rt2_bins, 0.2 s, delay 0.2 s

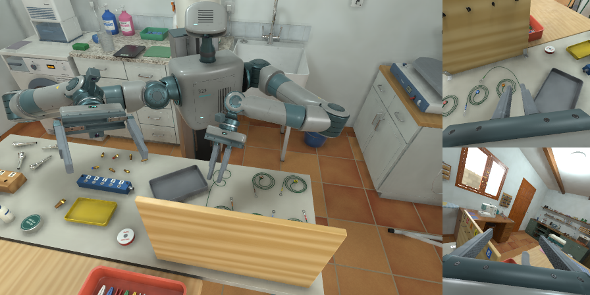R 567 -418 403, 99 12 -7, 14 -96 24, 128. L 477 -153 122, 46 -48 -75, -71 -70 2, 24. Camera 973 -356 750, -67 31 -67, 41 91 1

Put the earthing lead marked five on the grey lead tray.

0 128 128 128 128 128 128 0 131 124 107 129 128 128 207
